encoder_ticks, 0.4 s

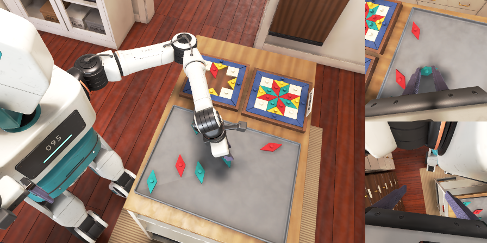R joints 123 51 -70 135 -41 104 -85, 213 -181 226, 0 0 -100, 0 100 0, 128. L joints 88 58 -85 106 -112 93 86, 519 350 54, 28 24 -93, 64 -77 -1, 36. Torso joints 313. Base. Camera 599 -67 936, -28 42 -86, 83 56 1
3448,2623,1255,3584,1578,3230,1078,128,3052,2711,1084,3253,777,3106,3028,36,313,0,0,2048

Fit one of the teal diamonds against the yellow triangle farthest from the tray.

3447,2623,1255,3583,1578,3230,1078,128,3039,2714,1080,3255,767,3092,3032,36,313,0,0,2048
